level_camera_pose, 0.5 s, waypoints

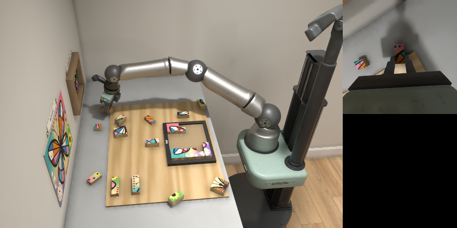R -295 1026 1307, -23 96 16, 34 -7 94, 26. Base. Camera 1066, 0 63 78, 100 -1 0
R426756577477596516534493594026 B500500500

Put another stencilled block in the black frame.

R432745574475596515531493595020
